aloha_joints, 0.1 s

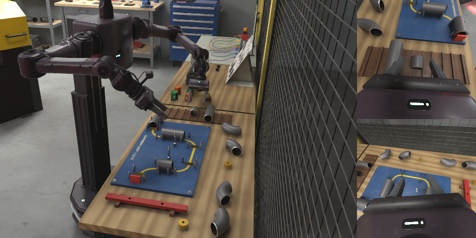R joints 80 90 -78 113 -42 6 -94, 556 -333 238, 66 38 -64, 50 -87 0, 63. L joints 56 67 -73 103 -46 16 -133, 490 169 75, 18 -69 -70, -97 -25 0, 71. Torso joints 744. Base. Camera 1119 -1397 818, -38 81 -45, 90 44 2
[0.986, 1.170, -1.274, 1.794, -0.801, 0.286, -2.322, 0.65, 1.389, 1.569, -1.357, 1.964, -0.730, 0.106, -1.646, 0.57, 0.744, 0.000, 0.000, 0.000]

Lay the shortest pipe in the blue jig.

[0.971, 1.162, -1.281, 1.784, -0.786, 0.280, -2.334, 0.65, 1.389, 1.569, -1.356, 1.964, -0.731, 0.106, -1.646, 0.57, 0.744, 0.000, 0.000, 0.000]
